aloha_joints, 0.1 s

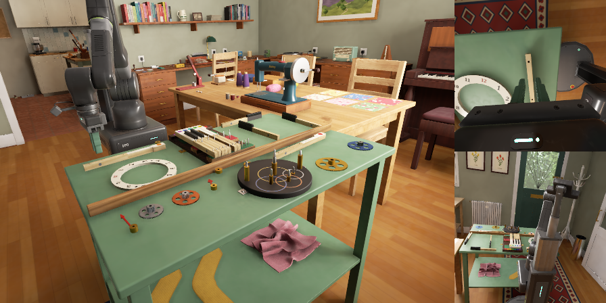R joints 24 31 109 0 40 65, 370 -212 66, 0 0 -100, -100 -2 0, 21. Torso joints 421. Base. Camera 1339 -357 410, -75 52 -39, 59 81 -4
[0.420, 0.547, 1.894, -0.001, 0.705, 1.130, 0.19, 0.421, 0.000, 0.000, 0.000]

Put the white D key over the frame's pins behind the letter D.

[0.419, 0.560, 1.898, -0.005, 0.687, 1.132, 0.19, 0.421, 0.000, 0.000, 0.000]
